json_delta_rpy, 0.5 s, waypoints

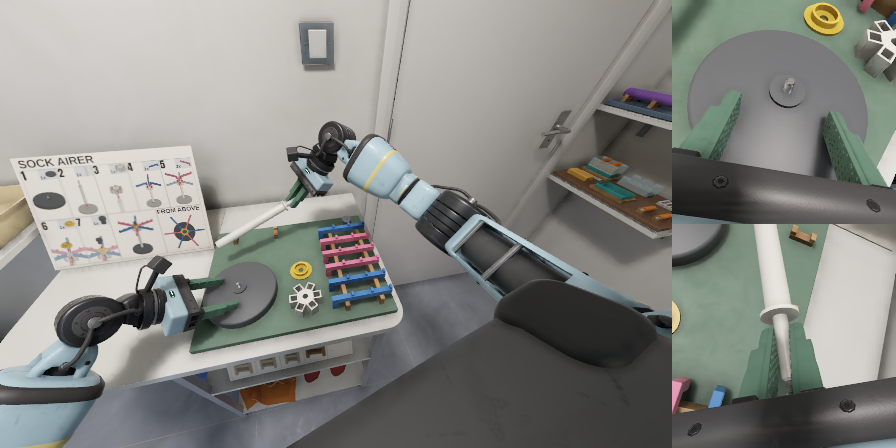R 682 -143 148, 18 58 -79, 91 20 35, 11. L 529 78 60, 24 -78 -58, -96 -29 0, 70. Base. Head -26 43. Camera 177 -36 524, 66 -32 -68, -43 -90 0

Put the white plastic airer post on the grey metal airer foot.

{"right": {"position": {"x": -33.9, "y": 29.3, "z": 82.9}, "rotation": {"roll": -18.7, "pitch": -16.1, "yaw": 25.9}, "grip": 0.00}, "left": {"position": {"x": -0.1, "y": 0.0, "z": -2.0}, "rotation": {"roll": 0.3, "pitch": 0.1, "yaw": 0.0}}, "base": {"forward": -0.1, "left": -0.2, "turn_left": 0.0}}
